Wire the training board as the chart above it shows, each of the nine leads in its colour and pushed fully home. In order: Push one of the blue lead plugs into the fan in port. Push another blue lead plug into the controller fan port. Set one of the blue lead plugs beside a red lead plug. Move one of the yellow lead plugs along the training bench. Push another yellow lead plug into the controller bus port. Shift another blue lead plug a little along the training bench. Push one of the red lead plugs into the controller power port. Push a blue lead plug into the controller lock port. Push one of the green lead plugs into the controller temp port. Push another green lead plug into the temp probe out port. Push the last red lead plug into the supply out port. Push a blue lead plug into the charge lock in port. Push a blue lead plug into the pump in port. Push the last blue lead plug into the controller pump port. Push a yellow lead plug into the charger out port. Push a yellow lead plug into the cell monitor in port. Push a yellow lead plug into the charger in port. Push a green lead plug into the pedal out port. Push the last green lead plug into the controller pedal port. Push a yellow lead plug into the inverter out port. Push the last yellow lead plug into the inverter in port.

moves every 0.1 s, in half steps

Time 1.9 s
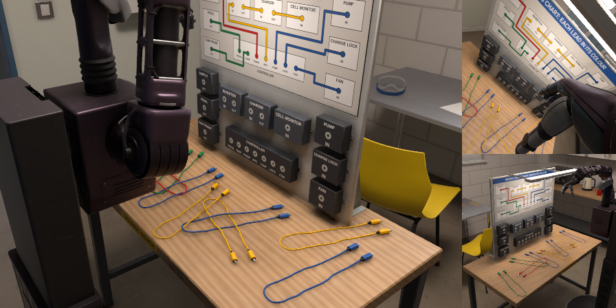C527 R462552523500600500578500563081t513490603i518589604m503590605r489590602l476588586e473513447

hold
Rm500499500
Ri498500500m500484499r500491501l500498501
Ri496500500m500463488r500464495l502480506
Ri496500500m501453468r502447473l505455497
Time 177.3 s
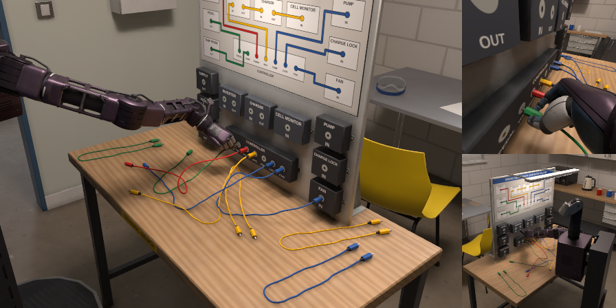C527 R501667598543582538566500425003t514528604i513549606m506538552r492536547l482535543e427616546

R504496513t502519493i504480491
R503498516t503521492i505478490
R503498518t503523490i505475488
R503498516t504525489i506473486
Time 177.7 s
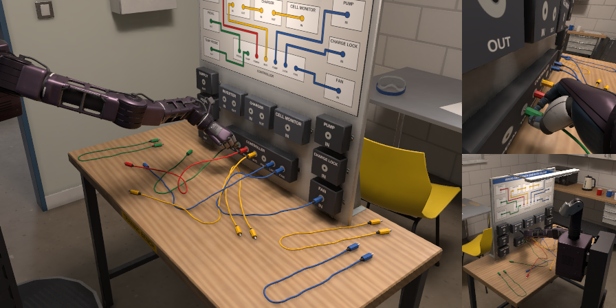C527 R501667598543582538566500425002t513529604i513549606m506538552r492536547l482535543e426616548

hold
hold
R500498506t503519492i504479490
R498498501499500498500t501507498i501492498
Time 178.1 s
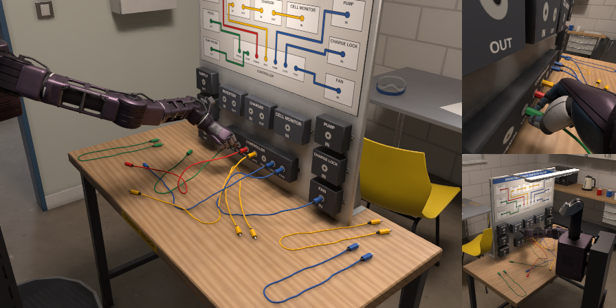C527 R501667598543582538566500425002t513529604i513549606m506538553r492536547l482535543e427616548

R497502499499506498500t500499500i500501500
R494506500500512500500t500497500i500503500
R480506489502514499500t500495500i500504500
R468502478500516500500t500494500i499506499m500499504r500498502l500500502e502496479
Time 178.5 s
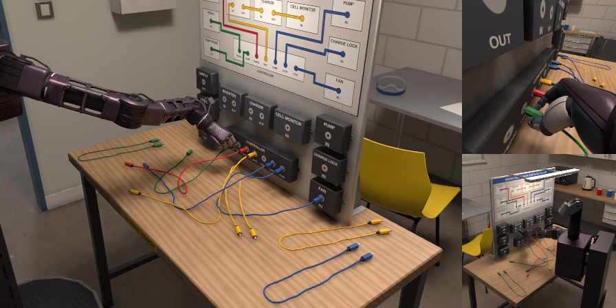C527 R500668598546581535561500421007t513526604i513553606m506538553r492536547l482535543e426616548

R472498477t500496500r500499502l500499503
Ri500503500m500499506r500498505l501498505
Rm500500504r500499503l500499503
Ri500499500m500501503
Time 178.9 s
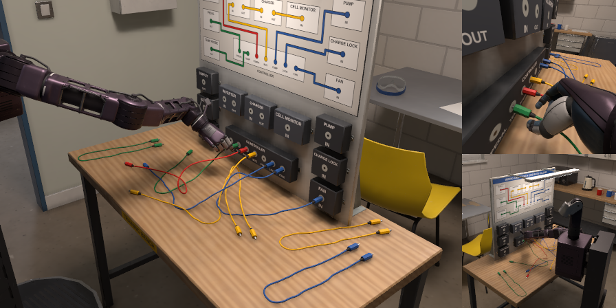C527 R497668595548581533557500418013t512522604i513558605m506536558r492534551l482533547e427616545

Rm500501503r500500502l500500501
R496498501t500504501i500494500m500500503r500500504l501500503
R495500504t500503501
R495500506t500504500i500494500
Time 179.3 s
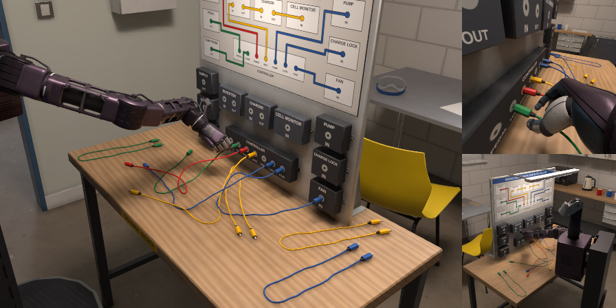C527 R497668595547582533557500418009t513524605i513553606m506537562r492534555l482533550e427616546

Rt500505500i501494500
Rt500505500i501494500
Rt500505500i501494500
R498498501t500505500i501494499
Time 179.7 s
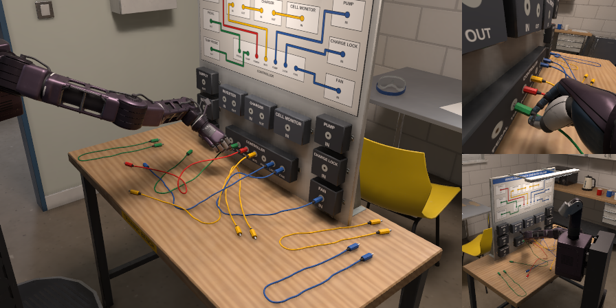C527 R497668596547582533557500418001t513529605i513548606m506537562r492534555l482533550e427616546

R503496503t500505500i500496499
R508496506t501506498i501493498
R509494508t502513495i503486495m500500498r500500498l500500498
R508496512t503519492i504479491m500500497
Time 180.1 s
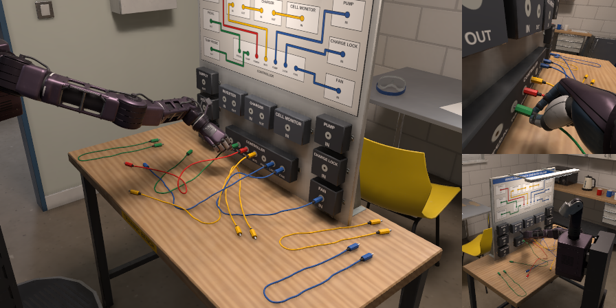C527 R498668595547582532557499418000t512531604i514547606m506537562r492534555l482533550e426616547

R510498518i504478490r500500497
R510500520m500500497l501500498
Rr500500498
Rm500500497r500500498l501500498
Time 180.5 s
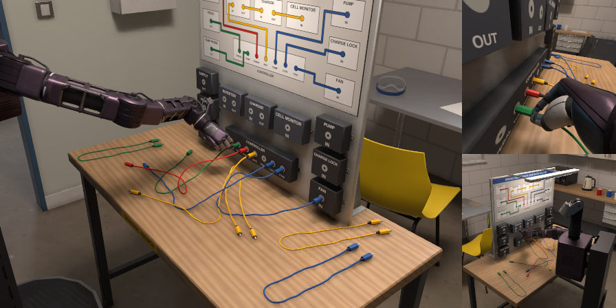C527 R499667596547582532557499418000t511533604i513546606m506537558r492534552l483533547e426616549

Rr500500498l500500498
hold
Rm500500498r500500498l500500499
R500498508t503510496i503486494m499500500r499500500
R499498504t502497499i500501498m500500504r500500502l500500501
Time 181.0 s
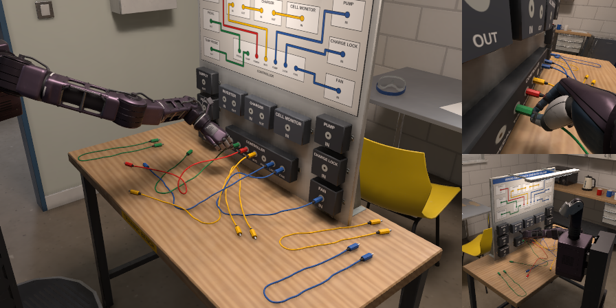C527 R499667596548582532557499418000t511533604i514546606m505537555r492534550l482533545e426616549

R499498503t501488500i499511499m500499506r500500505l500500503
R496498499502500499500t501487501i498512499m500500505r500500505l500500503
R481492487504500501500t501489501i499512500m500500503l500500503
R463488470508500504500t500496500i499505500
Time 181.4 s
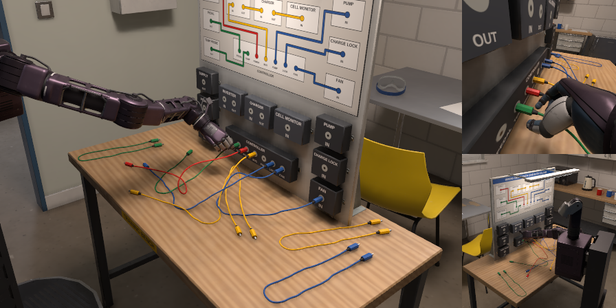C527 R498668597547582533557500418012t513522604i513557605m505536561r492534555l482533548e427616546

R446480454519500513500t500499500i500501500
R435476445529500520500i500499500l500500501
R432474442540500527500
R432476444542498529500i500499500
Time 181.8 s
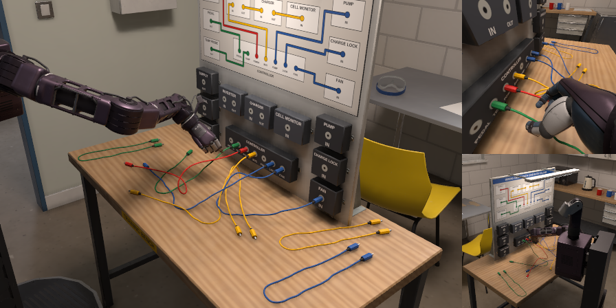C527 R486663587538579547556521420016t513519604i512559605m506536562r492534555l482533550e427611526

R438478450540498527500t500501500
R450482461532500523500
R470488478520500517500
R487494492
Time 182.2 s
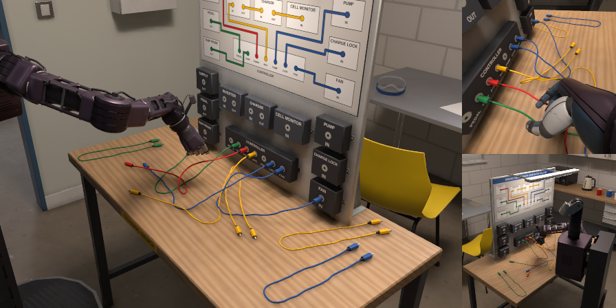C527 R477660579527572564551546427015t513520604i512559605m506536562r492534555l482533550e424602510

hold
hold
B500501500
B502508500
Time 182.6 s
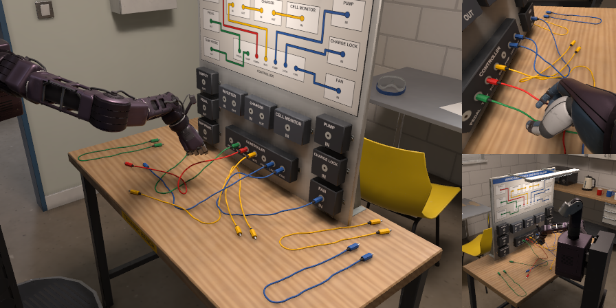C527 R476660579526572565550547428015t513520604i512559605m506536562r492534555l482533550e424602509

B506522500
R494498506 B510537500
R491496511499500498500 B513548500
B514553500
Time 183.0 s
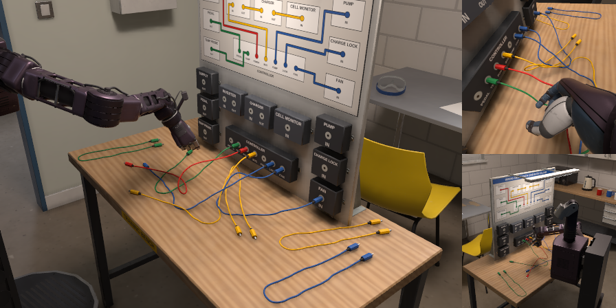C527 R467660590526572565550547428015t513520604i512559605m506536562r492534555l482533550e415602521

B515554500
B513547500
B509535500
R504502492 B505521500
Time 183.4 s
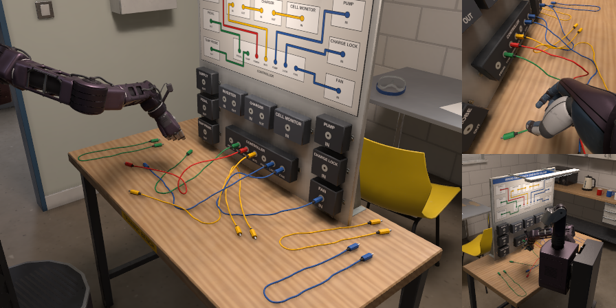C527 R454660608526572565551547428015t513520604i512559605m506536562r492534555l482533550e402602537

hold
hold
hold
hold
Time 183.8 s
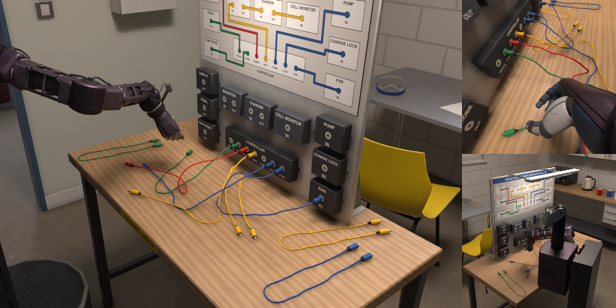C527 R454660607526571565550548428015t513520604i512559605m506536562r492534555l482533550e401601538

hold
hold
hold
hold
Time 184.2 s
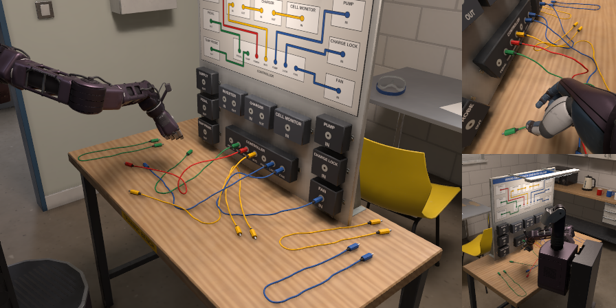C527 R454660608526572565550547428015t513520604i512559605m506536562r492534555l482533550e401602539

R493498504496486495500
R487498510492470488500
R481500514488456481500
R481502519488448476500
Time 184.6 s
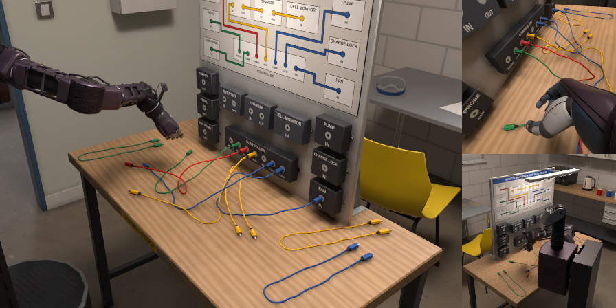C527 R452660610520573566565540436015t513520604i512559605m506536562r492534555l482533550e401601537

R486514523489446472500
R492532528489448470500
R506562534489464472500
R520584536490482474500
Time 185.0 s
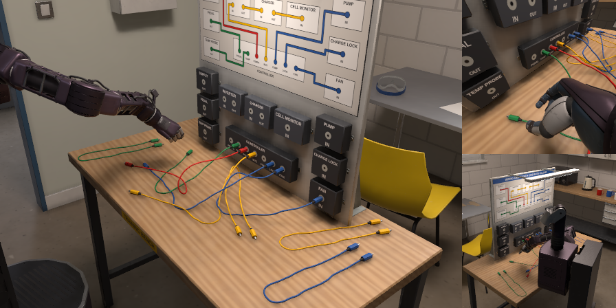C527 R450666615512575565589521459015t513520604i512559605m506536562r492534555l482533550e400604538

R523586533491494478500
R518568526493500483500
R510538513497502490500
R503514503499502496500
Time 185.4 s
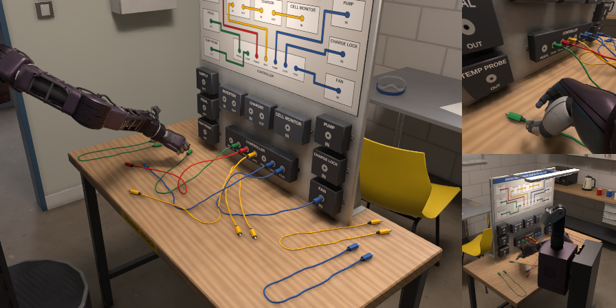C527 R454680620519576562592509461015t513520604i512559605m506536562r492534555l482533550e400616546

R500500500
hold
hold
hold
R503506518499498496500
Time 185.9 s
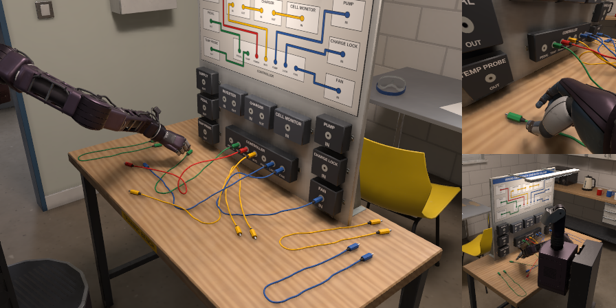C527 R455680620519576561592508461015t513520604i512559605m506536562r492534555l482533550e400616546

R511516534497498490500
R515530548496498489500e500536554
R517538549496498489500
R514538538498498492500
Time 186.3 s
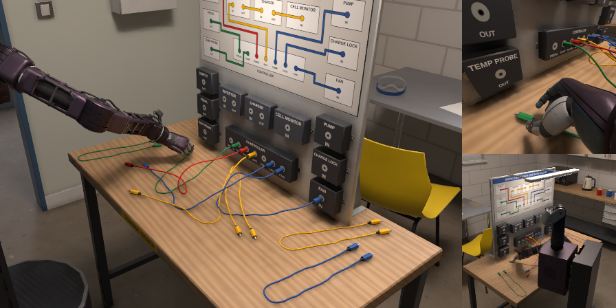C527 R458685628523576560593502462015t513520604i512559605m506536562r492534555l482533550e400622555

R507532521
R500520508499500498500
hold
hold
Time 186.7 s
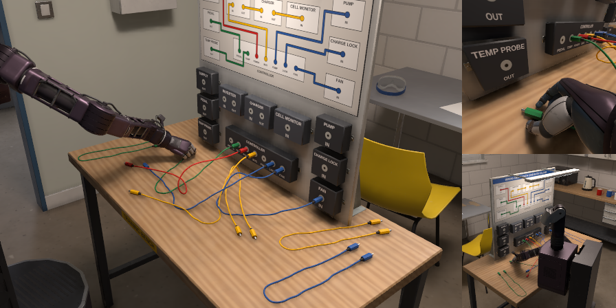C527 R459690630524576560593500463015t513520604i512559605m506536562r492534555l482533550e399626560

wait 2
Rt499504500i500496500
hold
Rt499504500i500496500
Rt499504500i500496500
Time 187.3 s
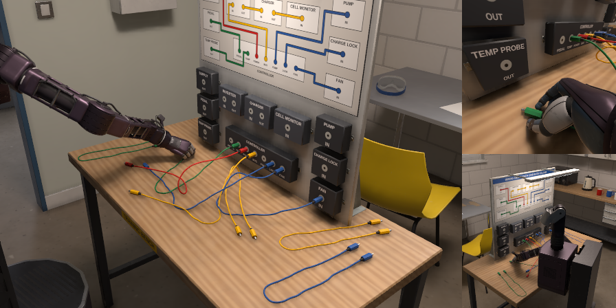C527 R459690630524576560593500462010t513523605i513555605m506536562r492534555l482533550e399626560

Rt499504500i500496500
Rt499505500i500496500
Rt499505500i500495500
Rt499505500
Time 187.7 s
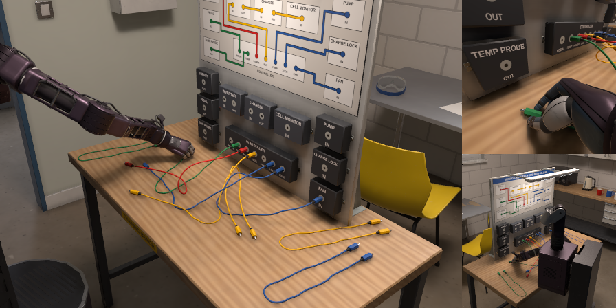C527 R459690630524576560593500462005t514527605i513551606m506536562r492534555l482533550e399626560

Rt500505498i501496498
Rt500514495i502488495m500500498r500500498l501500498
Rt501521491i503481491m500500497
Rt500513495i502488496r500500497
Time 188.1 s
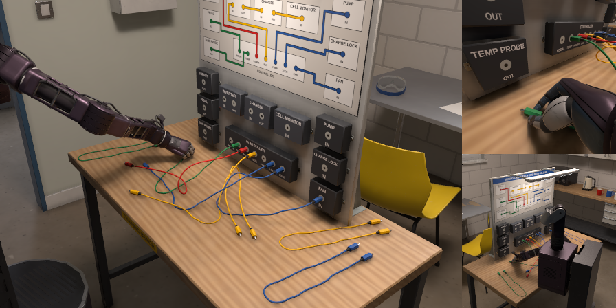C527 R459690630524576560593500462002t514529604i514550605m506537560r492534554l482533549e399626560

Rt500510497i501491497m500500497l501500498
Rm500500497r500500498
R497496499r500500498l500500498
R496494499m500500497r500500498l500500498
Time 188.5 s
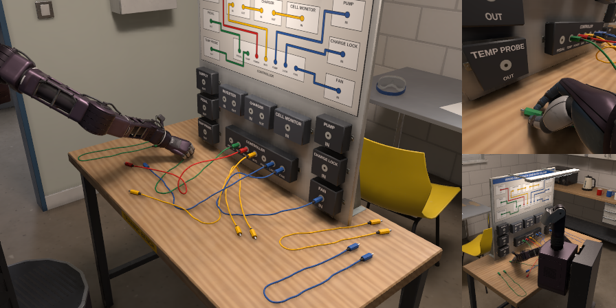C527 R459690630524576560593500462002t513529604i514550605m506537557r492534552l483533546e399626560

R493490498
R490484495t502510497m500500498r500500498l500500498
R486472490
R481460487501500502500m500501498r500501498l500501499
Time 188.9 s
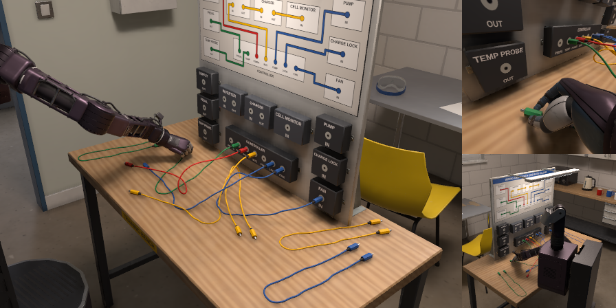C527 R457687629524576560593500462002t513528604i514550605m506537554r492533549l482533544e399624557

R473440479502500506500
R462420472504500511500
R456404466508502518500t501513496i501488496r500501499l500501499
R453398464512506526500t502515495i502486495
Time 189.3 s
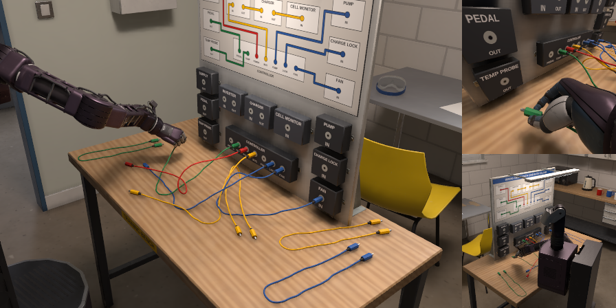C527 R451673624520576562592507462003t514529604i513550605m506538553r492535548l482534544e401614546

R458414471516518531500t502517494i503484494
R469442482516534533500t502519492i503481492r499501499
R482472495518546532500t503521491i504479491e506484505
R490490503519552528500t503522490i500478489
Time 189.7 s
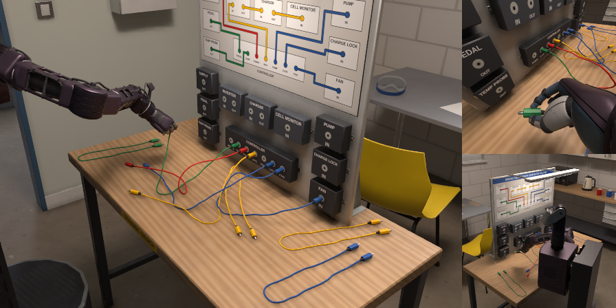C527 R445660620517573567579530447000t511530604i520549605m506538553r491536547l482535543e401605541

R507510515515550521500t506521491i498478489
R528530531510544513500t508521491i503479490
R550548547504532505500t507515494i502485494
R563560556495516497500t505513495i502488495
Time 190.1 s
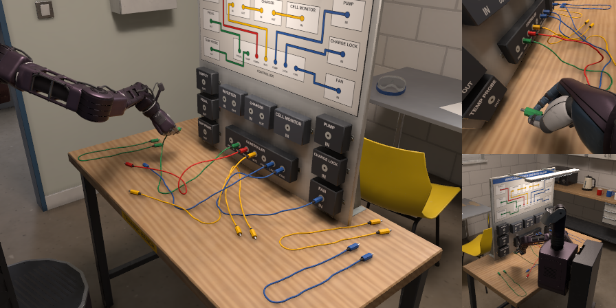C527 R450665625530570565557542429002t515529604i513550605m506538553r491536547l482535543e403613551

R565552555491506492500t502516494i502486494
R557538547t501518493i503483493
R539520532t501520492i504481492
R519506515t501522491i504479490
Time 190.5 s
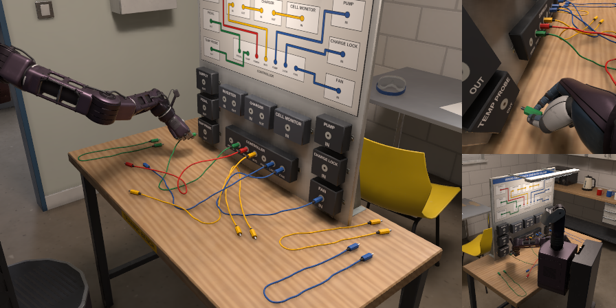C527 R462673634533571562556538426002t516529604i513550605m506538553r491536547l482535543e402620566

hold
Rt501518493i504482492
Rt500511497i502488496
R498500501t500508497i497490496
